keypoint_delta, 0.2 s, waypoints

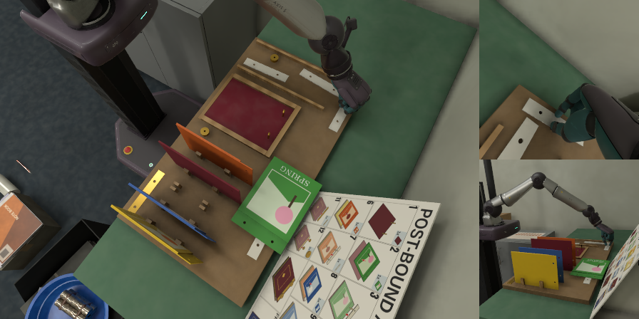R 271 666 399, 0 100 0, 84 0 -54, 0, tips 15 39 125, 15 62 125, 6 45 65, -10 42 58, -21 41 52. Base. Camera 702, -4 94 34, 100 4 0

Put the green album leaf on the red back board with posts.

R500500500488500507512500492t500488500i500505500m500497508r500500505l500499504 B500501501
